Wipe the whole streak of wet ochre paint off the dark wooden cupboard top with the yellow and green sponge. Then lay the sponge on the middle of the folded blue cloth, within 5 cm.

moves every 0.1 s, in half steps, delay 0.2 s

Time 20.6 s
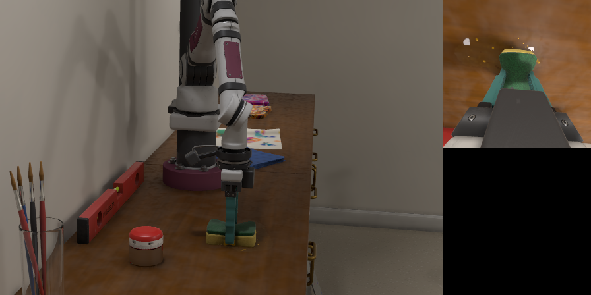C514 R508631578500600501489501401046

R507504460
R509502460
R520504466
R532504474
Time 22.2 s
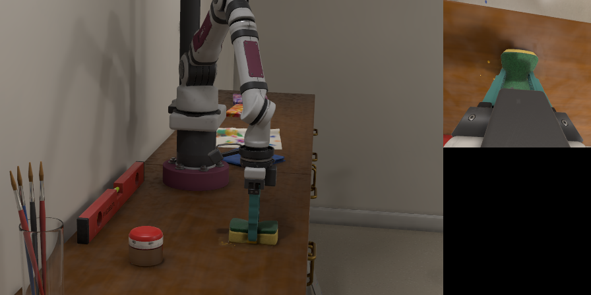C514 R519631584500600499489499401046

R504502566
R504504566
R504504566
R504504566
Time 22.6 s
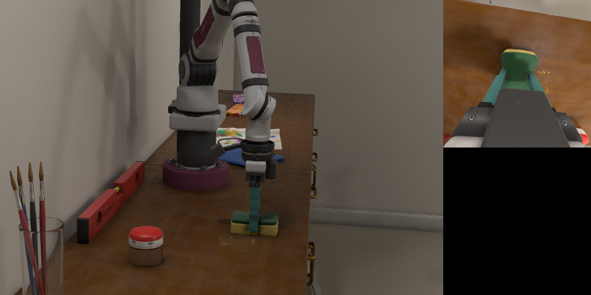C514 R520631596500600499489499401046

R503504562
R503502552
R502502532
hold
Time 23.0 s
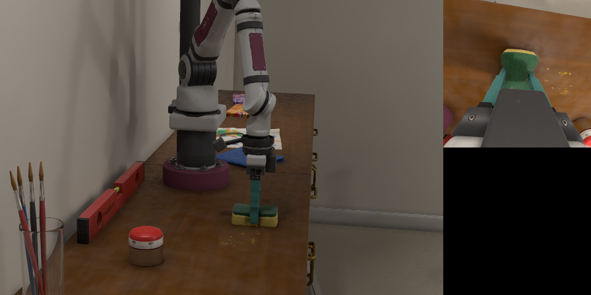C514 R521631609500600499489499401046

R499504506
hold
hold
hold
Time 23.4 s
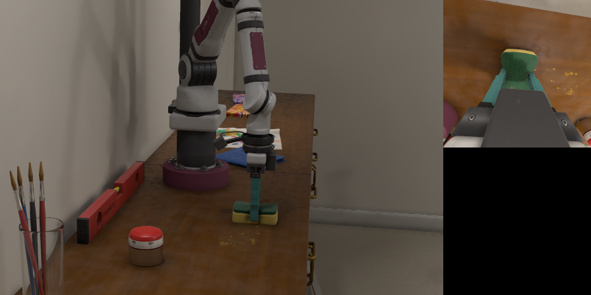C514 R521631611500600499489499401046

hold
hold
hold
hold
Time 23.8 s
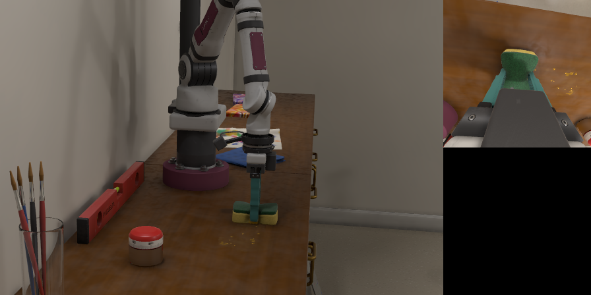C514 R521631611500600499489499401046

hold
R491504483
R483504462
R477504449
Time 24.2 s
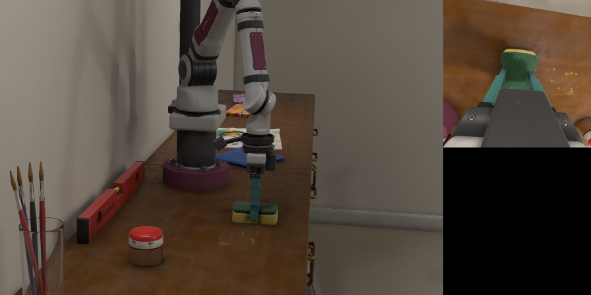C514 R521631611500600499489499401046

R476504445
R476504445
R478504447
R483504452
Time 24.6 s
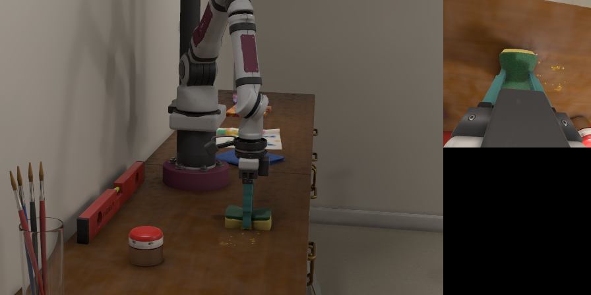C514 R517631601501600501489501401046

R486504456
R486504458
R488504457
R489504459
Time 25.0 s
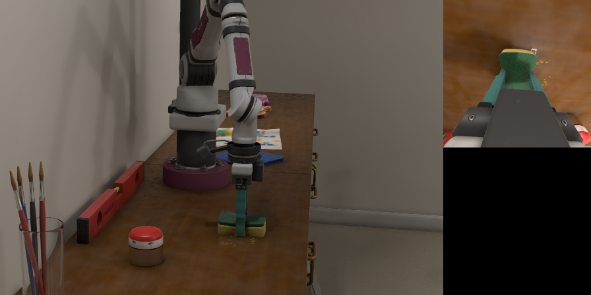C514 R513631591501600501489501401046

R489504459
R490504459
R491504461
R491504463
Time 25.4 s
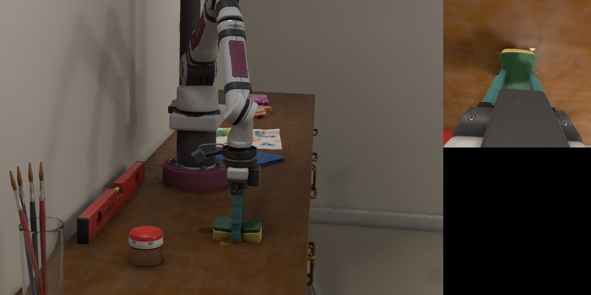C514 R511631583500600501489501401046

R493504463
R493504461
R491504461
R493504463
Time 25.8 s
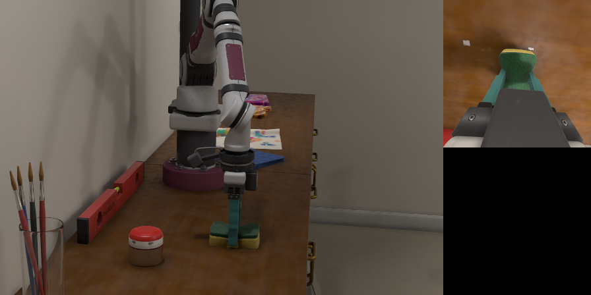C514 R509631575500600501489501401046

R495504464
R507504472
R519504484
R520504507
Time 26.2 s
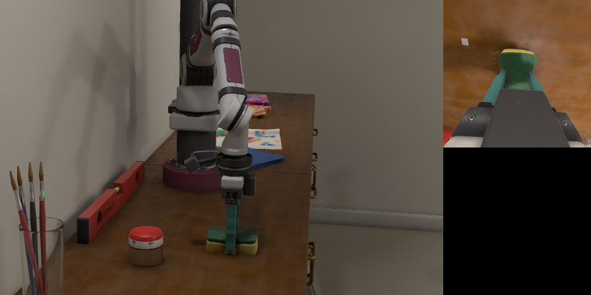C514 R508631568500600501489501401046

R516504523
R513504536
R510504541
R508504543
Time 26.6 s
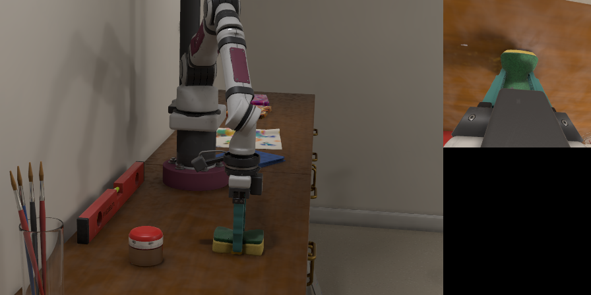C514 R512631570500600499489499401046

R506504546
R506504546
R506504544
R506504544
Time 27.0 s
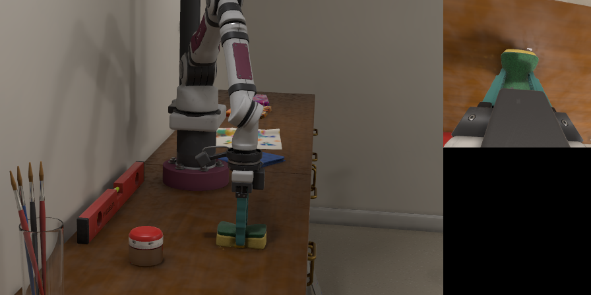C514 R513631578500600499489499401046

R506504546
R506504546
R507504548
R509504549
